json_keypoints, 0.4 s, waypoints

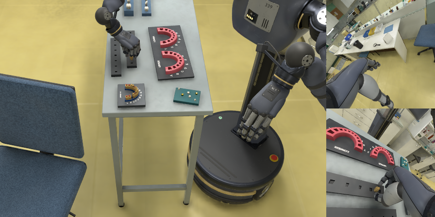R 400 -415 44, 0 0 -100, -55 84 0, 12, tips 15 28 124, 15 65 125, 7 44 74, -10 41 66, -22 39 60. L 534 298 334, 0 0 -100, -100 0 0, 96, tips 15 12 123, 21 -106 124, 4 -106 125, -13 -107 122, -28 -104 102. Base. Camera 1223 611 1178, -47 -46 -75, -73 69 3
{"right": {"points": [400.5, -414.7, 164.4, 409.1, -428.2, 44.4, 391.7, -401.8, 44.4], "thumb": [15.0, 28.0, 124.4], "index": [15.0, 65.2, 125.4], "middle": [6.6, 43.9, 74.1], "ring": [-9.9, 40.6, 65.8], "little": [-21.6, 39.4, 59.8]}, "left": {"points": [533.8, 297.7, 454.0, 475.7, 297.6, 334.0, 591.7, 297.7, 333.9], "thumb": [15.0, 12.0, 123.1], "index": [21.1, -105.7, 124.2], "middle": [4.0, -106.2, 125.3], "ring": [-12.6, -106.9, 121.5], "little": [-28.2, -104.4, 102.2]}, "base": [0.0, 0.0, 0.000]}

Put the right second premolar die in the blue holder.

{"right": {"points": [400.2, -415.8, 155.0, 408.9, -429.4, 35.0, 391.4, -402.8, 34.9], "thumb": [14.8, 27.6, 124.8], "index": [15.1, 65.0, 125.6], "middle": [6.7, 43.8, 73.6], "little": [-21.6, 39.5, 59.5]}, "left": {"points": [533.7, 297.9, 454.0, 475.6, 297.7, 334.0, 591.6, 297.8, 333.9]}, "base": [0.2, -0.1, 0.000]}
